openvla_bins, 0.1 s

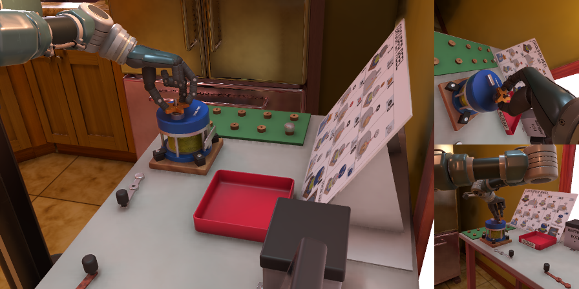R -83 -90 929, 34 89 29, 91 -39 13, 27, tips 15 21 124, 24 57 126, 6 69 125, -10 43 56, -22 42 51. Base. Camera 554, -6 -85 -52

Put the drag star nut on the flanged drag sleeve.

128 128 128 128 141 135 31 128 129 128 128 126 127 128 127 128 128 128 128 128 128 128 128 128 128
